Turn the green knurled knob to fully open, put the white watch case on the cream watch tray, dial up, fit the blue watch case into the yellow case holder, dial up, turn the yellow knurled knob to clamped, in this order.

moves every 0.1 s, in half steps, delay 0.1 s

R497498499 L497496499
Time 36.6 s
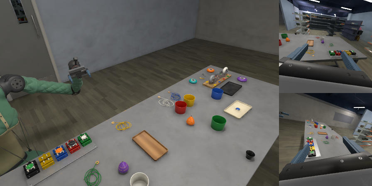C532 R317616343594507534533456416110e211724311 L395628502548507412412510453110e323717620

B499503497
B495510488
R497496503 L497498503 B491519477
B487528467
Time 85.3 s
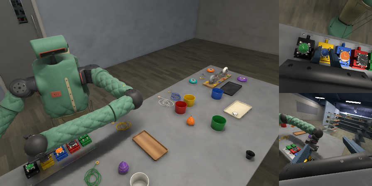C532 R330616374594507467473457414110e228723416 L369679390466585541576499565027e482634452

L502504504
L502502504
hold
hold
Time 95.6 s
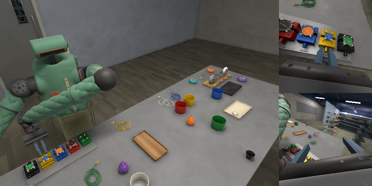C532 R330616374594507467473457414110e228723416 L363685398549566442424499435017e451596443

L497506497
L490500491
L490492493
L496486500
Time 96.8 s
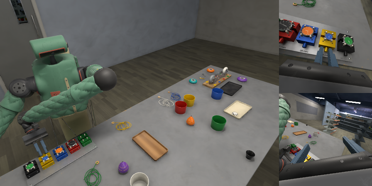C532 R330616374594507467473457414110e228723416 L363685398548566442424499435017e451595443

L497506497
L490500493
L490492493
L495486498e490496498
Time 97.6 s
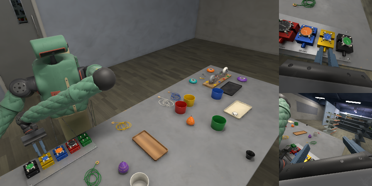C532 R330616374594507467473457414110e228723416 L363683397549566443424500435016e449595442

L509502511
L507508506
L504510505
L503510503
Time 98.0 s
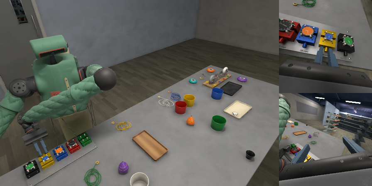C532 R330616374594507467473457414110e228723416 L363684398548566442424499435017e451595443

L497506497
L490500491
L490492493
L496486500
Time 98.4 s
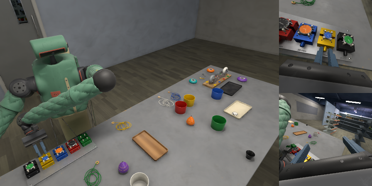C532 R330616374594507467473457414110e228723416 L363686397549566443424500435017e449597442

L496482500
L496484500
L496488500
hold
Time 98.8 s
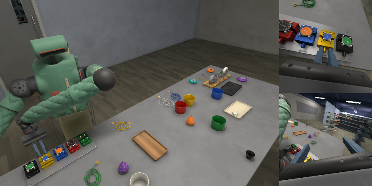C532 R330616374594507467473457414110e228723416 L363684397549566443424501435017e449596442

L496494500498502501500
hold
hold
hold
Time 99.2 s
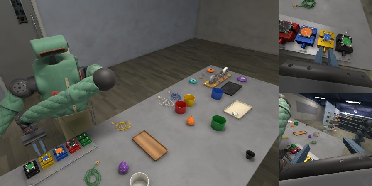C532 R330616374594507467473457414110e228723416 L363683397550565443424501435018e449595442

hold
L502496505
L509496511e513500505
L509502511e510502502
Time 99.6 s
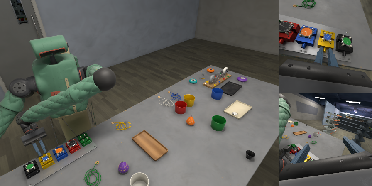C532 R330616374594507467473457414110e228723416 L363683397549565443424501435016e449595442

L505508507
L504510505
L503510503
L497506497
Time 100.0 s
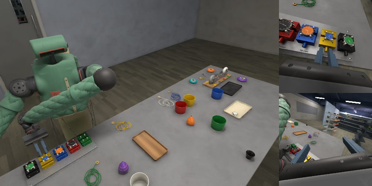C532 R330616374594507467473457414110e228723416 L363685398548565442423499436017e450595443

L490502491
L489492494
L496486500
L496482500
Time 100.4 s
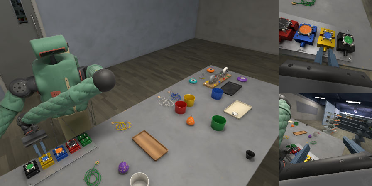C532 R331616374594507467473457414110e228723416 L363685397549566443424500435017e449596442

L498482501
L505488507
L509492511
L509500511
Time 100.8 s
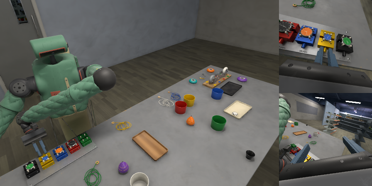C532 R330616374594507467473457414110e228723416 L363683397549565442424500435016e450595442

L505508507
L504512505
L504516500
L498514495
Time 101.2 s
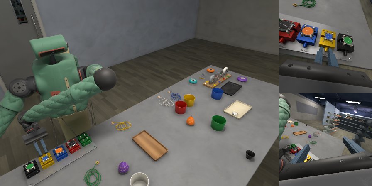C532 R330616374594507467473457414110e228723416 L363684398548565441423499436017e450595443

L492506491e485508491
L491492495
L496484500
L496480500
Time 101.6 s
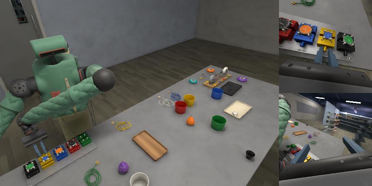C532 R330616374594507467473457414110e228723416 L363686397549566443424500435017e449596442

L496482500
hold
L496490500
hold
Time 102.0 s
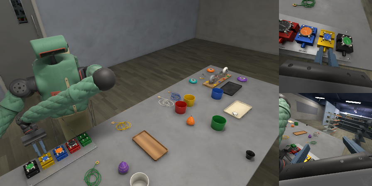C532 R330616374594507467473457414110e228723416 L363684397549566443424501435018e449595442

hold
L498480501498502501540
L499462503499502503540
L495442513502500504540
L490432526505500507540e510472518
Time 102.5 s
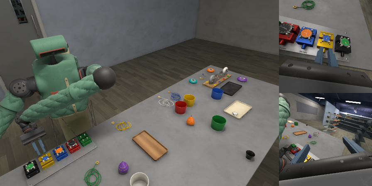C532 R330616374594507467473457414110e228723416 L362681397549566443424501435016e450593443

L478424538511500510531
L468420547515500513500e505470517
L463420549515500513500e491440528
L461424546515500513500e487438530
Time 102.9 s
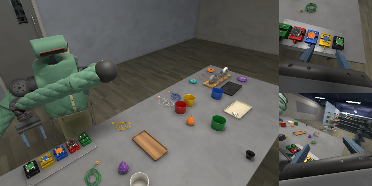C532 R330616374594507467473457414110e228723416 L358665404544573448424500435070e452585448

L470440535513500510500e495468518
L483462525510500507500
L494482511
hold
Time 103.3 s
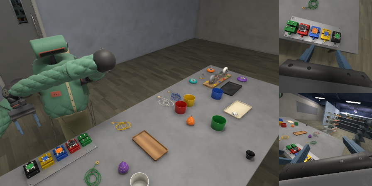C532 R330616374594507467473457414110e228723416 L351652412538580455424500436070e451576453

hold
hold
hold
hold
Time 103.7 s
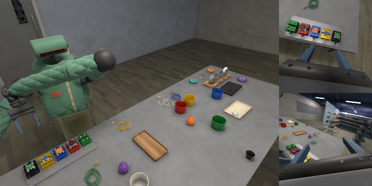C532 R330616374594507467473457414110e228723416 L351652412538581455424500435070e450575453

hold
hold
hold
hold
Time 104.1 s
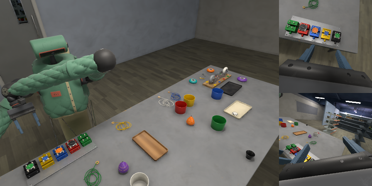C532 R330616374594507467473457414110e228723416 L351652412538581455424500435070e450575453

hold
hold
hold
hold
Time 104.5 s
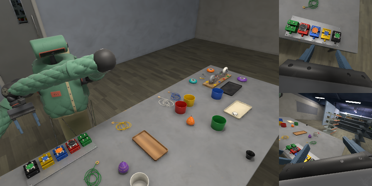C532 R330616374594507467473457414110e228723416 L351652412538581455424500435070e450575453

done
